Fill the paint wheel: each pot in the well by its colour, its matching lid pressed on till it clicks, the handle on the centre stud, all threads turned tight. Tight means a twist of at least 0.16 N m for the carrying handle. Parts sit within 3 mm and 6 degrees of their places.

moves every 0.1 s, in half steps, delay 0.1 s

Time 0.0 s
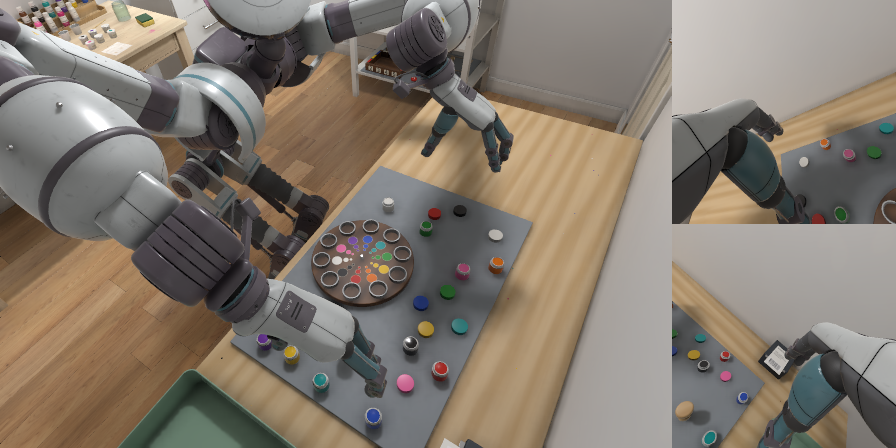C549 R482636307500600500592500462119t521486652i530630654m506630655e372550381 L551644415500600500408500538119t522514652i530370654m506370654e566607533

hold
R500496500 L500498500
R500490500e509480508 L500490500e504514493
R497478501e515462514 L499478502e505520489
R499468502e517452515 L499468502e502514489
R499460502e515448514 L499462502e499502490
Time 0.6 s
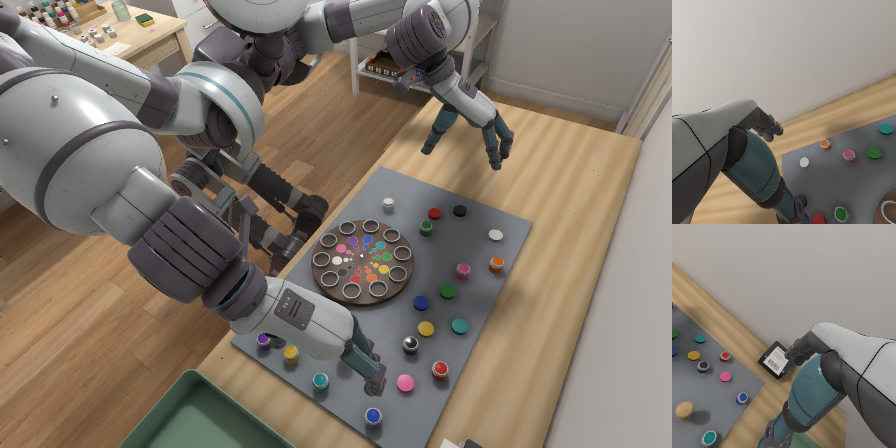C549 R482633307500600500592500462119t521486652i530630654m506630655e373546382 L551642415500600500407500538119t522514652i530370654m506370654e567609532

R500452500e515444514 L498452499e497494489
R498446499e514442516 L498444499e496488488
R500452500e511446512 L500450500e496484491
R500454500e508450510 L500456500e495480492
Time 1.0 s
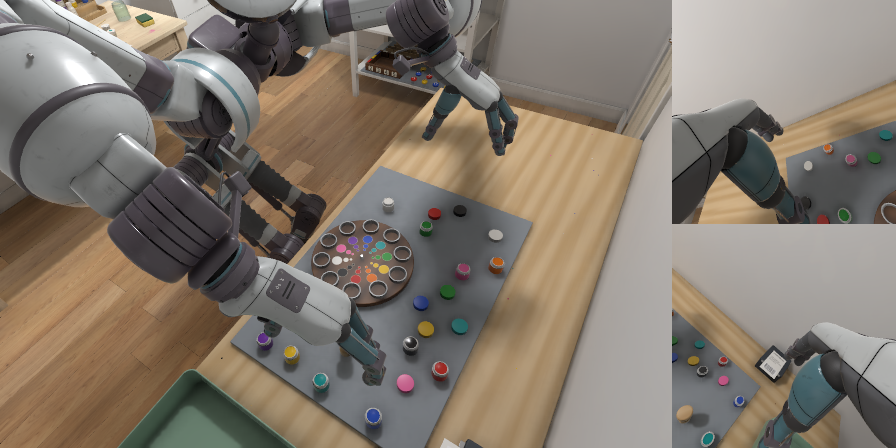C549 R482623307500600500592500462119t521486652i530630654m506630655e376535386 L551632415500600499408500538119t522514652i530370654m506370654e566608530

R500460500e507454507 L500460500e496476495
R500458500e506454509 L500460500501500498500e496476495
R500460500e506456506 L500460500e495476497
R500458500498500499500e504456505 L500460500e495476497
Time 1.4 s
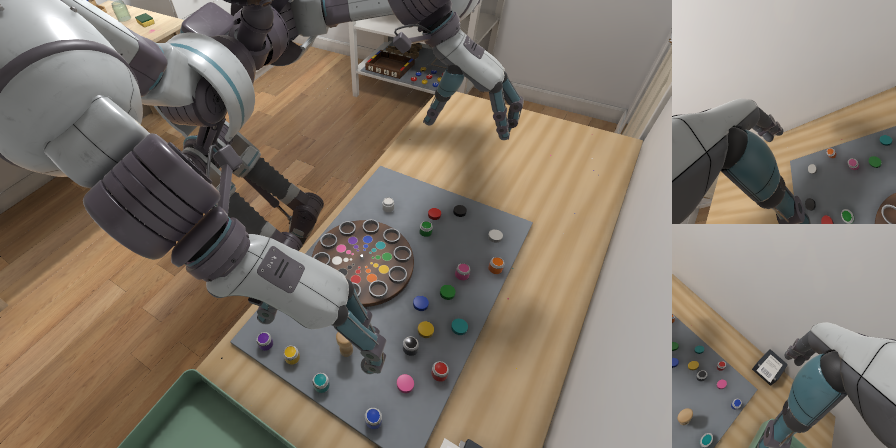C549 R482614307500600500592500462119t521486652i530630654m506630655e378525387 L551623415500600500407501538119t522514652i530370654m506370654e565603529

R500458500e504454505 L500456500e495474497
R498458499e506452506 L500458500e495472497
R498454499e506452506 L500454500498500499500e494470499
R500456500e505454503 L500456500e494470499
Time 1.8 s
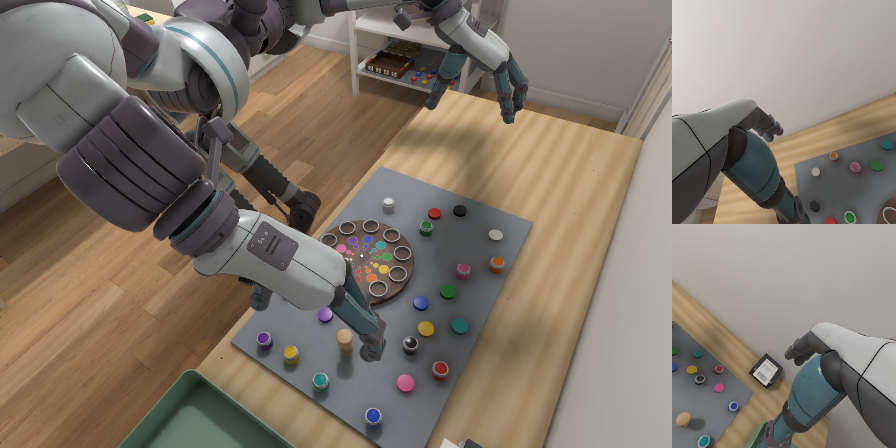C549 R481604307501600500592499462119t521486652i530630654m506630655e379513389 L551612416501600500407501538119t522514652i530370654m506370654e564596528

R500454500501500498500e504452505 L498454499e492468497
R499458502e505452503 L498458499e492468497
R500454500e504450505 L500454500e492466497
R500454500e502452504 L500454500e489466498
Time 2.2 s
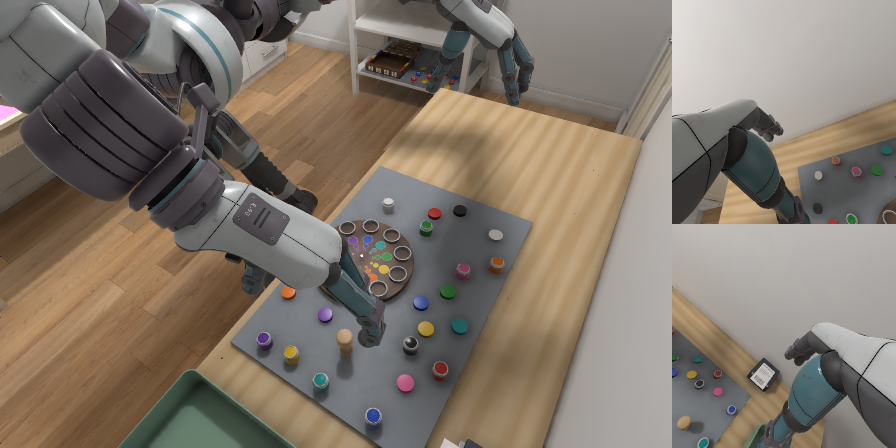C549 R481596307501600500592499462119t521486652i530630654m506630655e380506389 L551604415501600499407502538119t522514652i530370654m506370654e563591528

R500454500e501452503 L500454500e489466498
R497456501e499452502 L499456502e488466500
R497454501e499450502 L499456502e487466501
R500456500e502450501 L500456500e486466500
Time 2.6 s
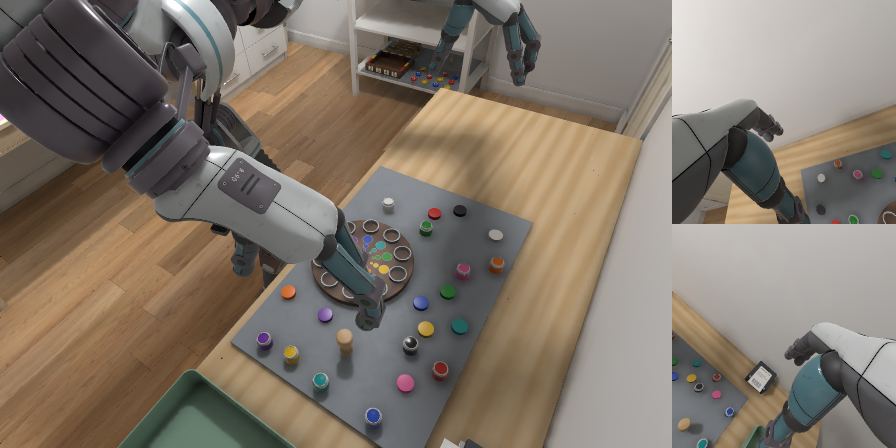C549 R481586307501600500592499462119t521486652i530630654m506630655e381496390 L551594415501600499407501538119t522514652i530370654m506370654e561584527

R502458501e503450499 L500458500e484468499
R500460500e503450499 L500458500e481468500
R500460500e503452499 L500462500e480472502
R501468498e505456496 L501470498e477478502
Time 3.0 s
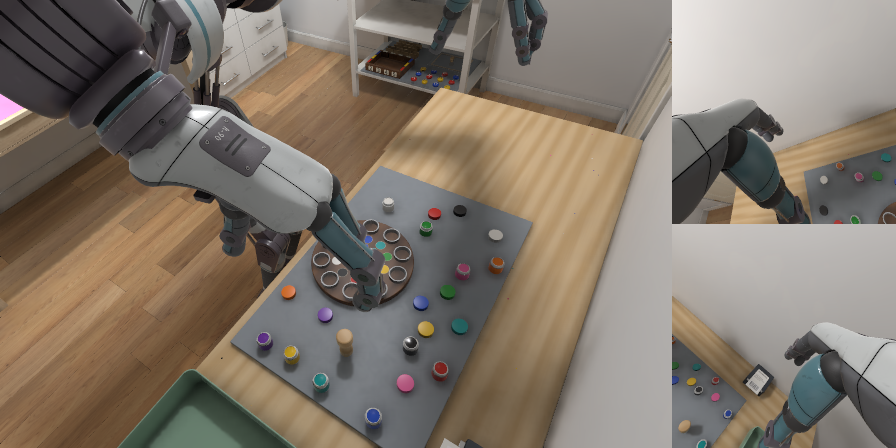C549 R481577307501600500592499462119t521486652i530630654m506630655e381485390 L551585416501600499407501538119t522514652i530370654m506370654e557577527

R503482499499500502500e505464492 L501484498e477488502
R504494498e507476493 L503494499502500501500e482504498
R504504498501500503500 L503508499e492520495
R504506498 L504510498e499520494
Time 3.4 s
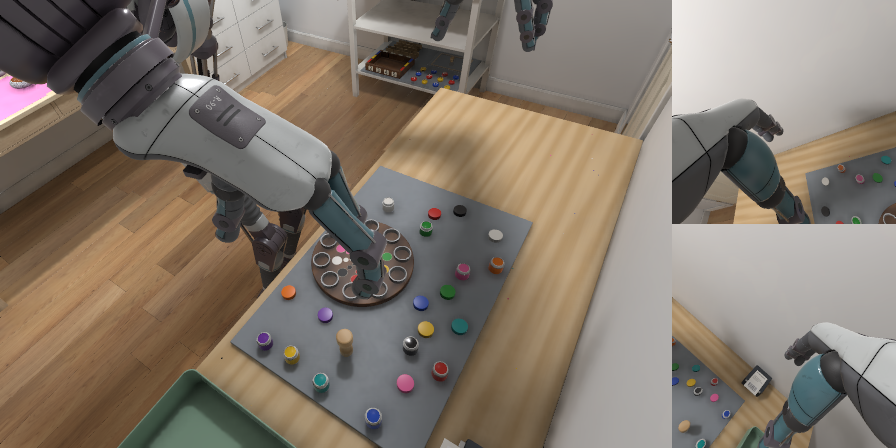C549 R482572307500600500592500462119t521486652i530630654m506630655e382478388 L551580415501600499408501538119t522514652i530370654m506370654e553574528

R503498499 L503498499500500500500
hold
hold
hold
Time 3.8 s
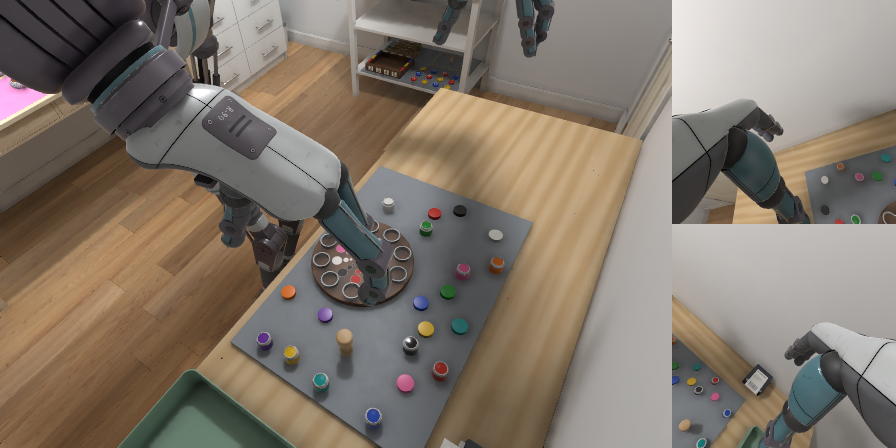C549 R483574306499600501592501462119t521486652i530630654m506630655e384478388 L552582415500600500407500538119t522514652i530370654m506370654e553576527

B498497497
B496491493
B494484488
B491478484
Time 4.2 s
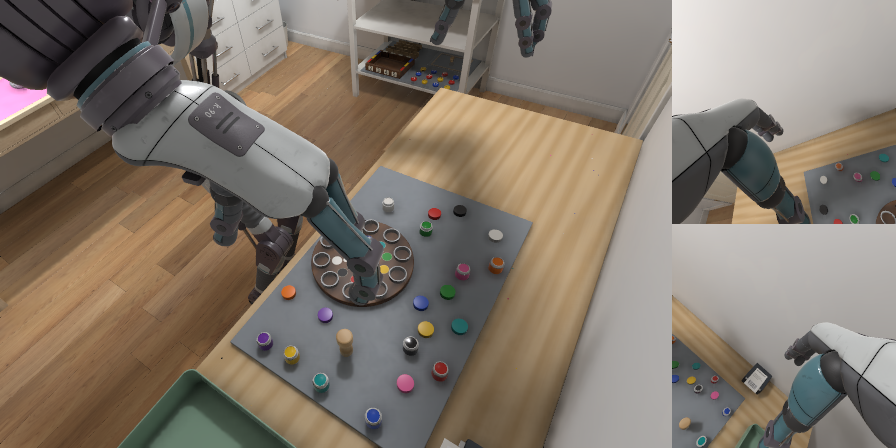C549 R480573306499600500592501461119t521486652i530630654m506630655e381478387 L550582414500600500408500539119t522514652i530370654m506370654e552577525

B488473479
B486469476
B485466473
B484464472
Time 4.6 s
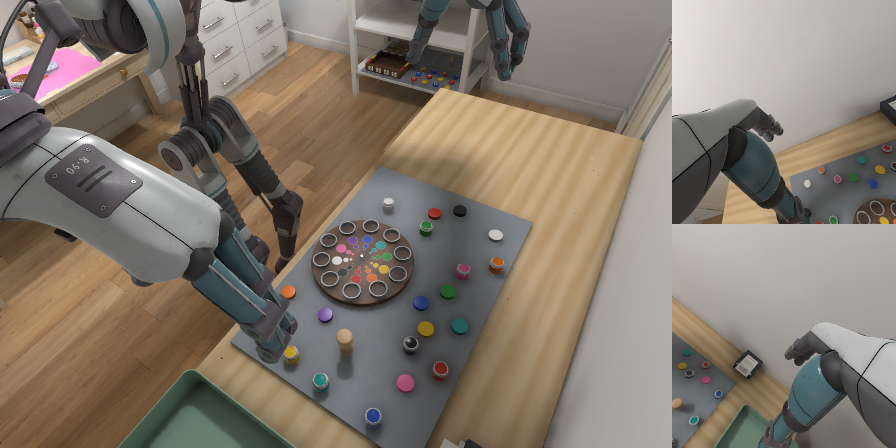C549 R459573293499600500590501456119t521486652i530630654m506630655e366478381 L536582397500600500410500544119t522514652i530370654m506370654e544576509

B484464472
B485465473
B485467474
B486470476
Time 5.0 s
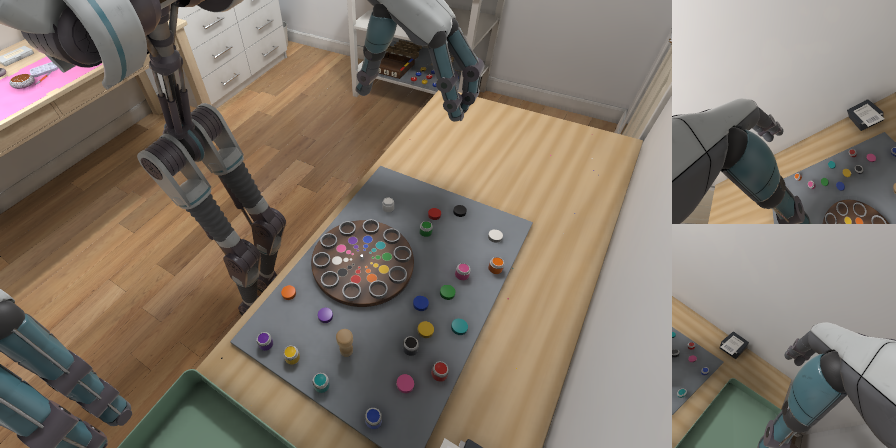C549 R430573279500600501586501449119t521486652i530630654m506630655e344478374 L514582376500600500414500551119t522514652i530370654m506370654e532576487

B488474480
L502498504 B491479484
B494485488
B497492493
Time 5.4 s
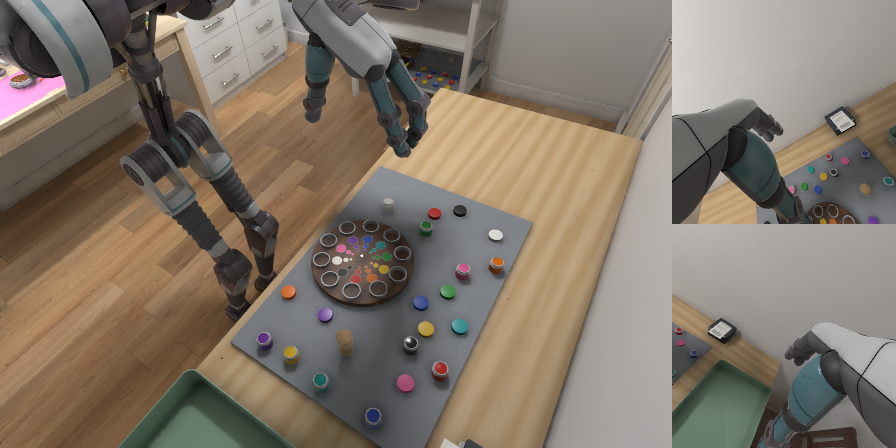C549 R406573270500600501583500444119t521486652i530630654m506630655e327478370 L496582362500600500417500556119t522514652i530370654m506370654e521576471

hold
hold
hold
hold
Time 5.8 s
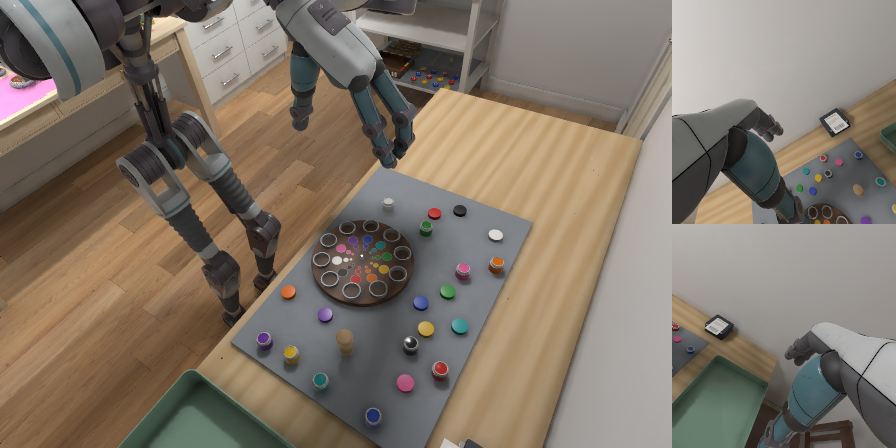C549 R402573268500600501582501443119t521486652i530630654m506630655e323478369 L494582359500600500418500557119t522514652i530370654m506370654e519576468

hold
hold
hold
hold
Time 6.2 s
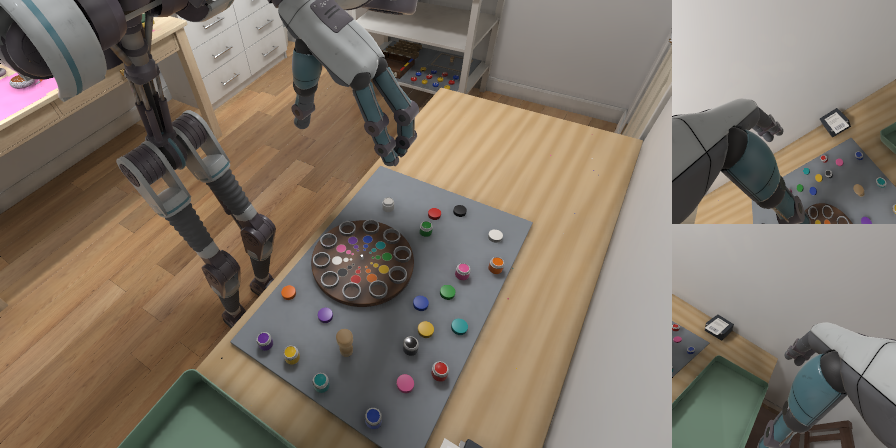C549 R402573268500600501582501443119t521486652i530630654m506630655e324478369 L493582359500600500418500557119t522514652i530370654m506370654e519576468

hold
hold
R513520510500498500500t500501500i500499500m500499500e490510489 L513522506499504502500t500499500i500501500m500501500e514490527
R527544521500496500500t500504501i500496501m500495500e490516482 L527548510499508502500t500496501i500504501m500505500e525480558
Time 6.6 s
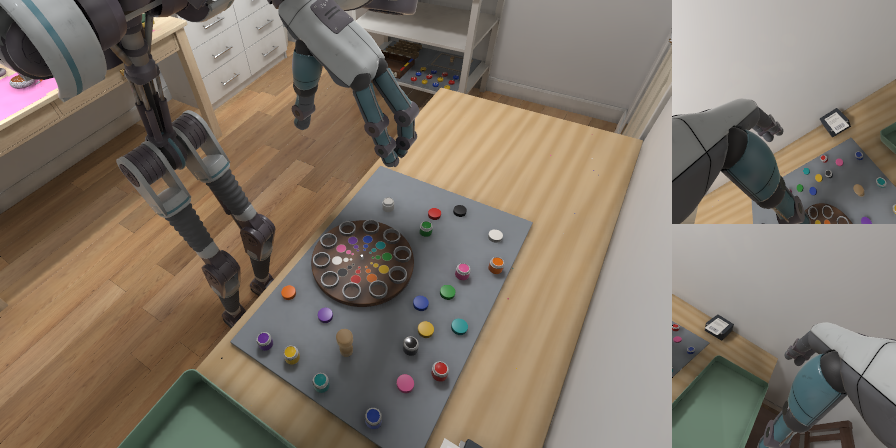C549 R403573268500600500582501443119t521486652i530630654m506630655e323478369 L494582359500600500418500557119t522514652i530370654m506370654e520575470

R541568533500494500500t500508501i500493501m500492500e503516476 L545574519499512502500t500492501i500507501m500508500e532494574
R552576537500492500500t500510501i500491501m500490500e518512476 L553584521499514502500t500490501i500509501m500510500e528524572
R556584542500492500500t500511500i500490500m500489500e525514471 L560596525499514502500t500489500i500510500m500511500e523552569
R558586543500492500500t500510500i500490500m500489500e528518470 L559598523499516502500t500490500i500510500m500511500e518560566
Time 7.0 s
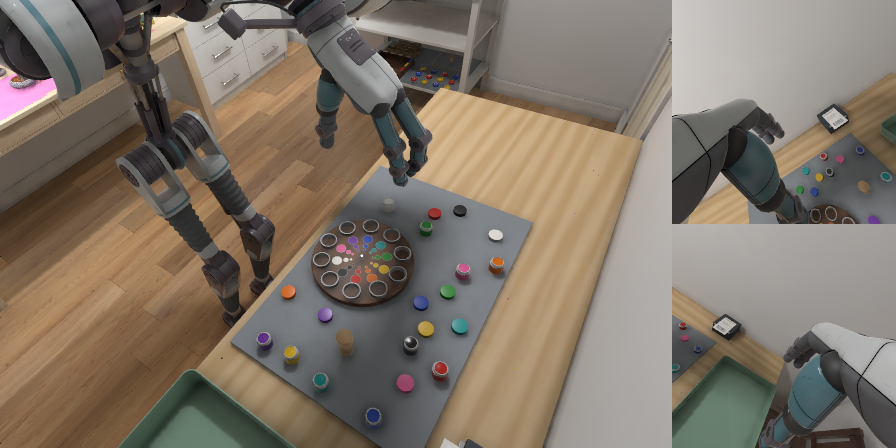C549 R410585274499600501584501446107t522495653i530621655m506622654e324481365 L501595362499600500422500563107t522505653i530378655m506378654e524576481

R553586543500492500500t500510500i500490500m500489500e530520467 L557596522500516500500t499490500i500510500m500511500e515564563
R552588542500492500500t500510500i500490500m500489500e532522464 L553596521500516500500t499490500i500510500m500511500e508574559
R552584542499492497500t500511500i500489500m500489500 L553594521498516499500t500489500i500511500m500511500
R553584543499492497500t500511500i500490500m500489500 L554596522497516501500t500489500i500510500m500511500
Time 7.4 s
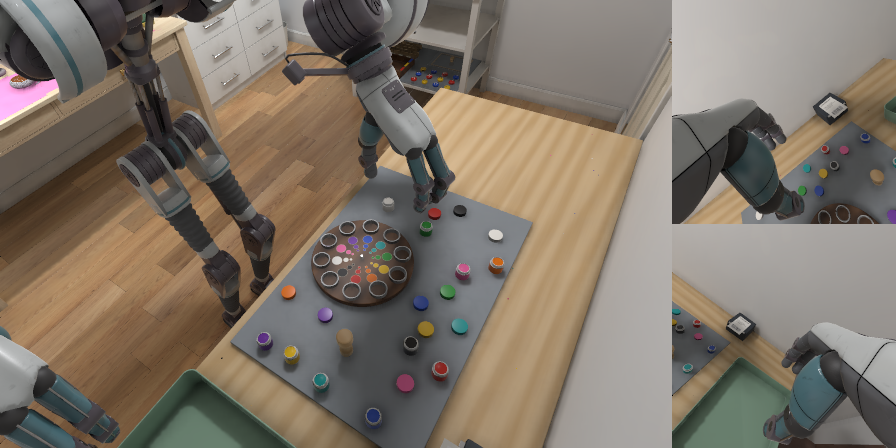C549 R421604283499600501587501451080t522507653i530608655m506608654e331485358 L513615367499600500430499572080t521493653i530392655m506392654e527590493

R555586544500492500500t500510500i500490500m500490500 L556598523499514502500t500490500i500510500m500511500
R556588542500492500500t500509500i500490500m500495500 L558598524500514500500t500491500i500510500m500505500
R556586542500492500500t500507500i500495500m500495500 L559596523500516500500t500493500i500505500m500505500e499538551
R552586542501494498500t500502500i500496500m500496500 L554596522500516500500t500498500i500504500m500504500e497534550
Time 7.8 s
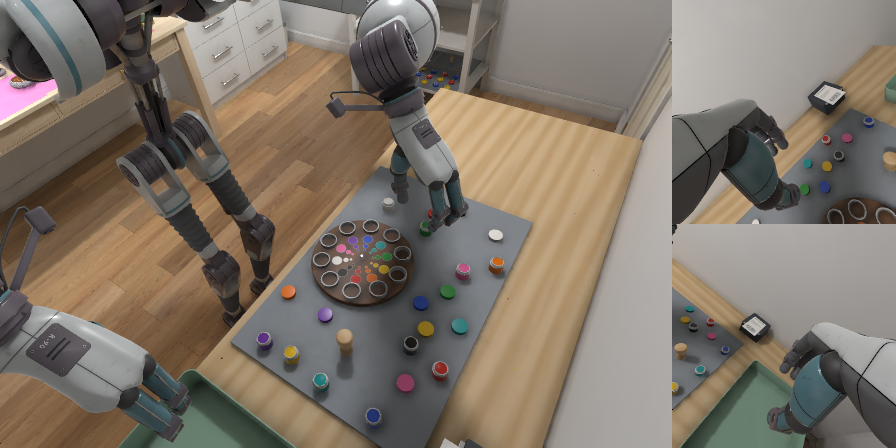C549 R434624293499600500590501457053t522521653i530594655m506596655e344492347 L526637372499600500440499580053t521479653i530406655m506405654e527603507

R552584542501494498500t500502500 L554594522498516499500t500498500e494534543
R552586542499492497500t500503499i500495499 L554596522498514499500t500496499i500505499e492536540
R553588543498492499500t499500500i500499500m500499500 L554596522497514501500t500499500i500501500
R554588541500492500500t500501500i500501500 L556596523499516502500i500499500
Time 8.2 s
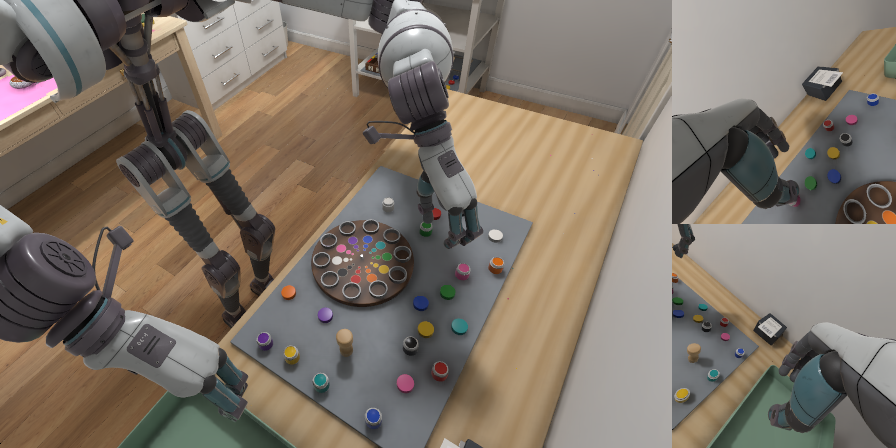C549 R444639300499600500592501461047t522524653i530590655m506592654e353499341 L536655376499600500448499585046t521476653i530410655m506409654e526608513

R556584542501492498500 L558596524500516500500t500501500
R554584541501492498500 L556594521498514499500
R552586542499492497500 L549590519498514499500e493526512
R553586540499492497500 L543580518498512499500e494520506
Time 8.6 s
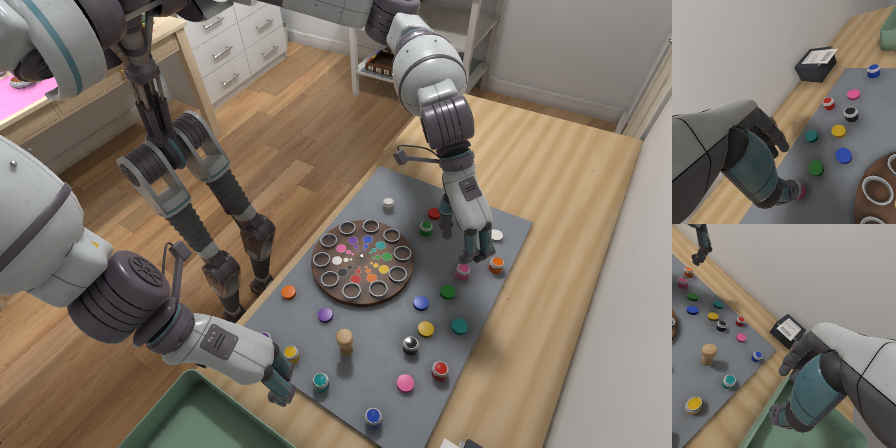C549 R455658309499600500594501466046t521525653i530591655m506591654e367511334 L548675380499600500458499591046t521476653i530409655m506409654e524616518

R552586542501492498500 L531566515500510500500
R553584540500492500500e553576476 L519548507500506500500
R549580538498494499500 L508526503
R541574533499494497500
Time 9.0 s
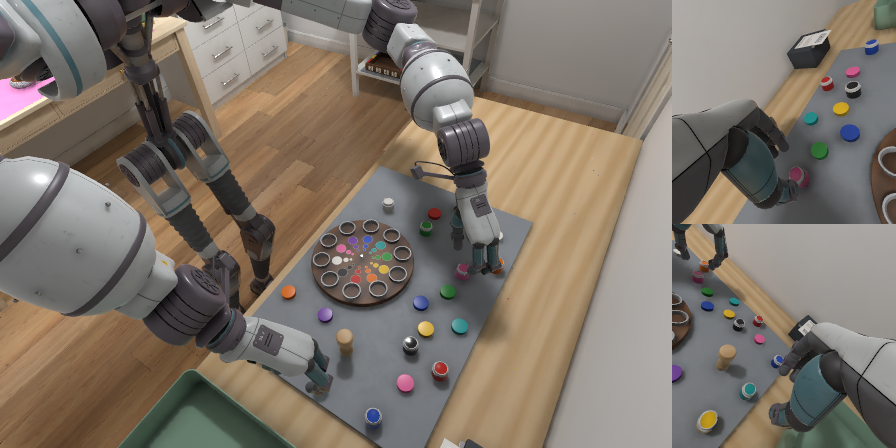C549 R468678319498600500596502472046t521525653i530591655m506591654e383529328 L555690383499600500465499594046t521476653i530409655m506409654e523619518

R528560522
R516546512501498498500
R507524504
hold
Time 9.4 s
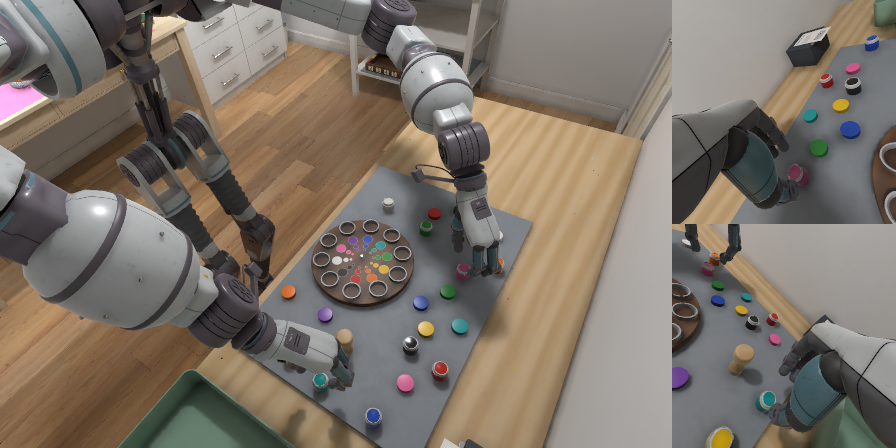C549 R473689323499600500597501474046t521525653i530591655m506591654e388538326 L555690383499600500465499594046t521476653i530409655m506409654e523620518

hold
hold
R499522502 L497520501498500499500
R498544503498500499500 L496540500
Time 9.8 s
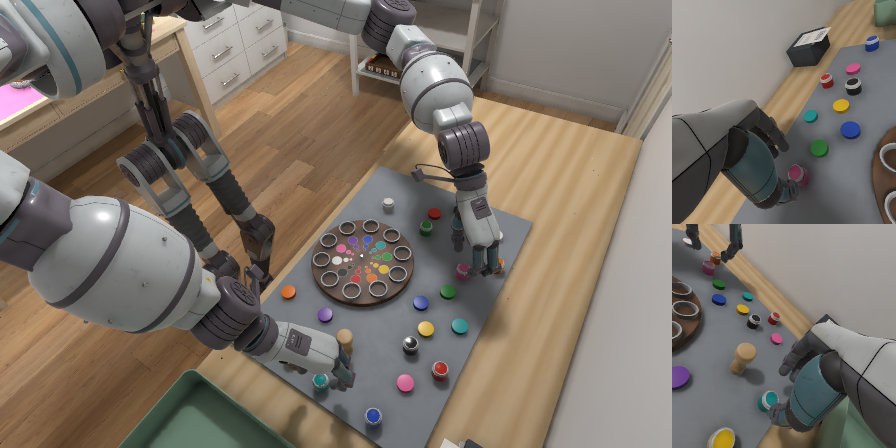C549 R473690323500600500597501474046t521525653i530591655m506591654e387539326 L555690383499600500465500594046t521476653i530409655m506409654e523620518

R496554502 L496548500498500499500
R500540500e504540490 L499536497
R500522500e500518496 L500518500
Re501510498 L499508502
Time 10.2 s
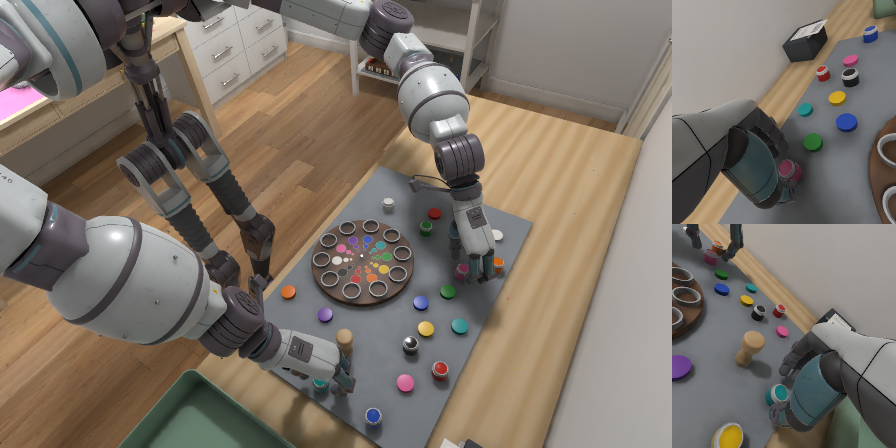C549 R473699323500600500597500474046t521525653i530591655m506591654e388547324 L555698383500600499465501594046t521476653i530409655m506409654e521624518

hold
hold
hold
hold
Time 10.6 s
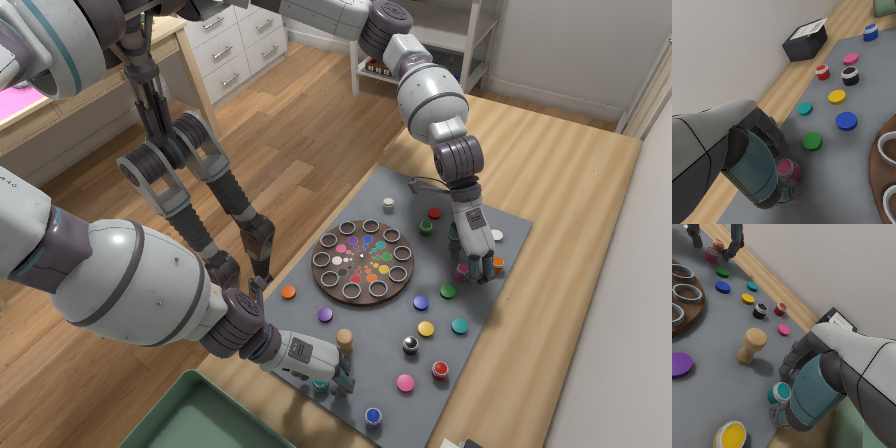C549 R473700324500600500597500474046t521525653i530591655m506591654e388548324 L554699383500600499465501594046t521476653i530409655m506409654e521624518

R501500498
R501500498
L500500500
hold
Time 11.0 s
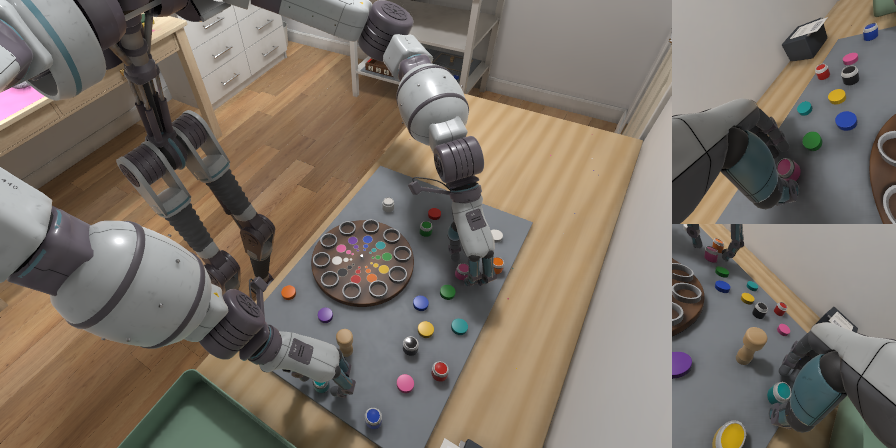C549 R473700323500600500597500474046t521525653i530591655m506591654e388549324 L554699383500600499465501594046t521476653i530409655m506409654e521624518

hold
R500502500t500501500i500498500m500498500 L500504500t500499500i500502500m500502500
R500506500t500504500i500494500m500495500 L500506500t500496500i500505500m500505500
R500508500m500495500 L500506500i500505500
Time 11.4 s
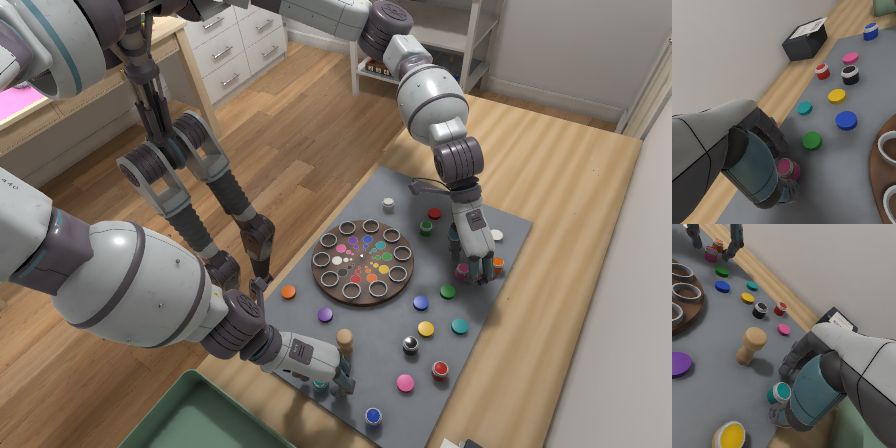C549 R473700323500600500597500474044t521525653i530590655m506590654e388549324 L554699383500600499465501594045t521475653i530410655m506410654e521624517

R500506500t500504500i500494500m500495500 L500504500t500496500i500505500m500505500
Rt500504500i500494500m500495500 L500504500t500497500i500505500m500505500
Rt500504500i500494500m500495500 L500502500t500497500i500506500m500505500
Rt500504500i500494500m500495500 Lt500497500i500506500m500505500
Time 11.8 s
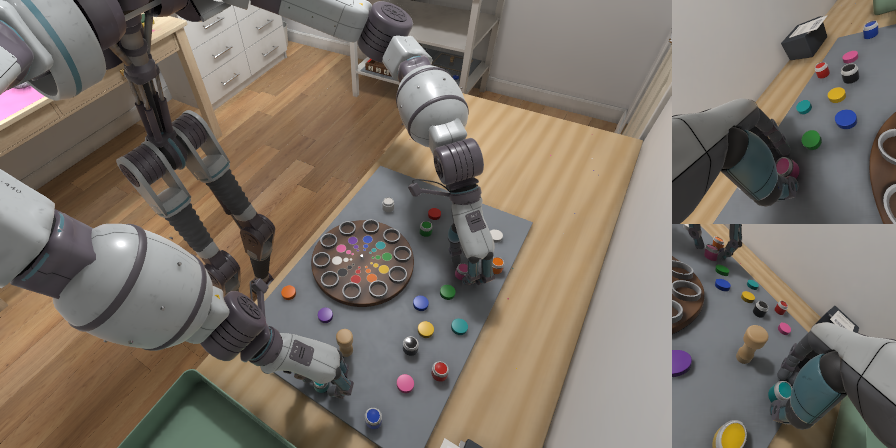C549 R473701323500600500597500474030t522531653i530581655m506582654e389550323 L555700383500600499465501594032t521470653i530418655m506418654e520625517

Rt500504500i500494500m500495500 Lt500497500i500506500m500505500
Rt500499500i500499500m500495500 Lt500496500i500506500m500505500
Rm500495500 Lt500501500i500501500m500505500
Rm500495500 Lm500505500
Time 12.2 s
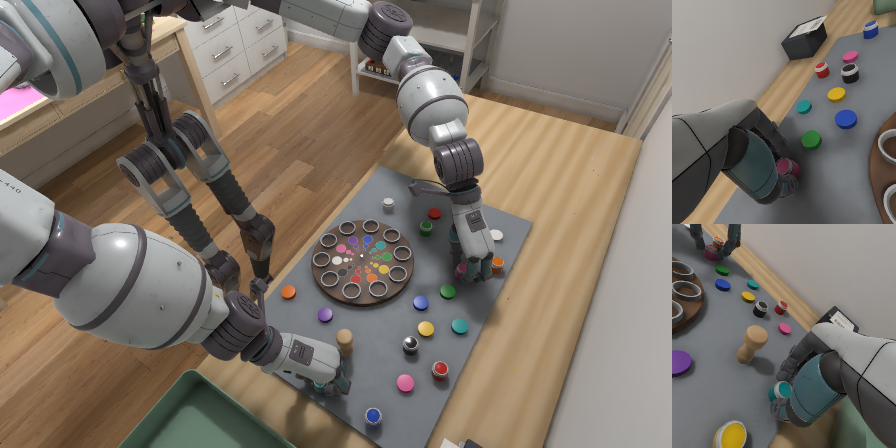C549 R473701323500600500597500474027t521530653i530579655m506577655e389550323 L555700383500600499465501594026t521469653i530422655m506423655e520625517

Rt500505499i500496499m500500499 Lt500496500i500505499m500500499
R499500502t501512498i500492498m500499499 Lt501488498i500509498m500501499
Rt501518496i500489497m500497498 L499500502t501485497i500510497
Rt501513498i500491498 Lm500503499
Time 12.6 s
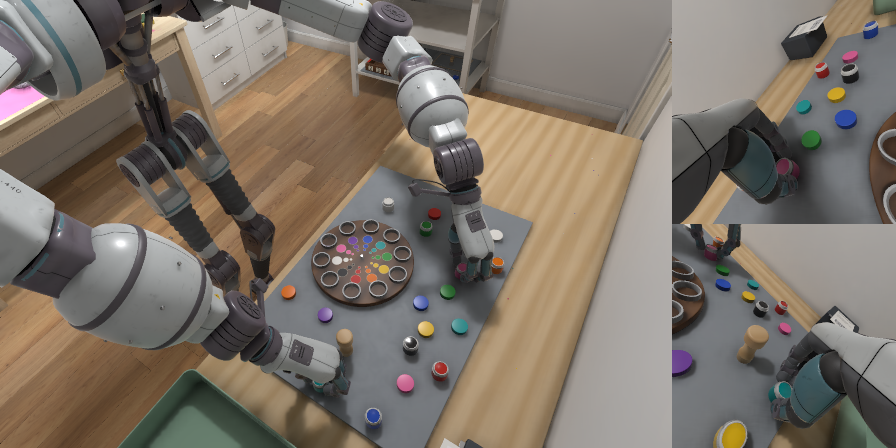C549 R473701324500600500597500474024t521533653i530578655m506576654e388550323 L554700383500600499465501594024t521468653i530423655m506424654e520625517

R500500500 Li500510497m500504498
Lt502487497
Ri499491497 Lt502486497m500504499
R500488500 L496488502i499510497
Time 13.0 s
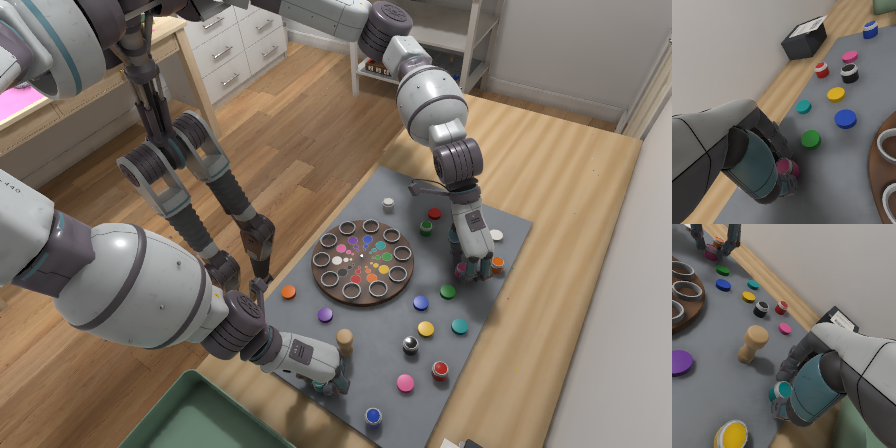C549 R473701324500600500597500474024t521533653i530578655m506576654e388550323 L554700383500600499465501594024t521468653i531423655m506424654e520625517

R498464499 L488466504t502485497i499511497
R489438498500502500500 L466452512500498500500
R474420496500506500500 L432458521500496500500e505488541
R455416493500508500500 L405474530500494500500t502484496m500504498e500500549
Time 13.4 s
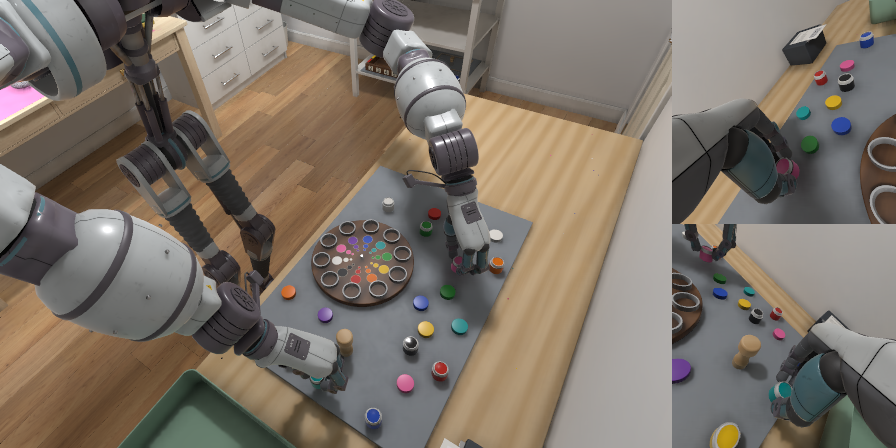C549 R471690323500600500596500473024t521533654i530577655m506576654e385539325 L547693385500600499463501593023t521468653i530423655m506424654e521623523

R441418489500508500500t502514496i500491497 L396484534500492500500t502483496i499513496m500505498e495510549
R429426486502506501500t502516496i500490497 L396492534t503482496e490516543
R423434483502506501500t502517495i500488496m500496498 L394496533502494501500e488520538
R422436482501508503500 L397496532502494501500e487520532
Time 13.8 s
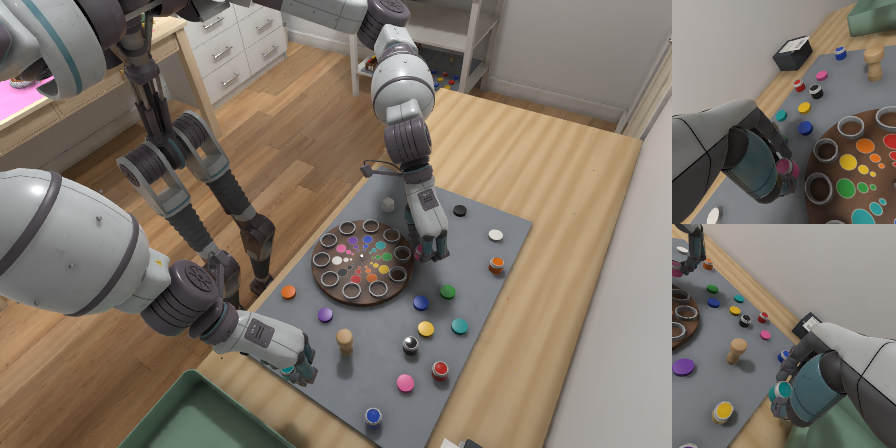C549 R459676321501600500595499468023t521533653i530578655m506576654e374528326 L529690392501600498460502591023t521467653i530423655m505425654e520625530

R419440482501508503500t502516496 L394498533502494501500e487522525
R419436482499508502500 L396496534502494501500e486522522
R416438483499508502500 L396496534502494501500e485524517
R421442483501506503500 L394498533502494501500e484526514
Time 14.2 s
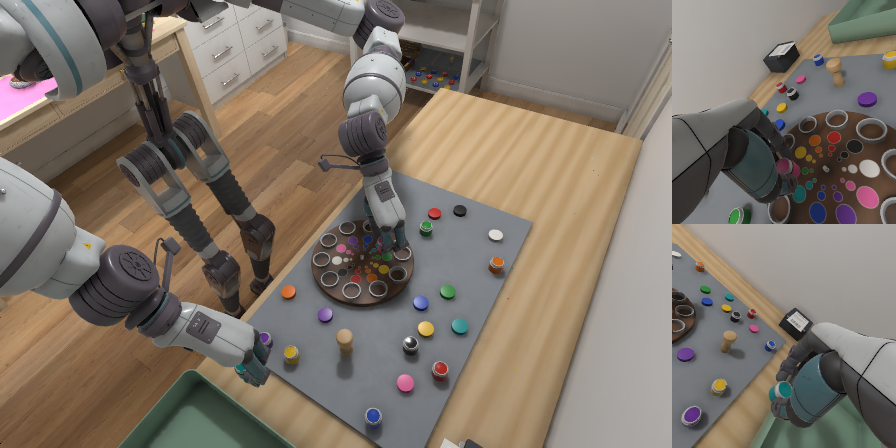C549 R440661317501600500593499462023t521533653i530577655m506576654e352513332 L504690400500600499455501589023t521467653i530423655m505425654e517630538

R430448484501506503500 L394498533500494500500e483528508
R440458486501506503500 L398500531502494501500e483530504
R454468490 L406502529502494501500e482530498
R472480492 L427504523502494501500e483526497
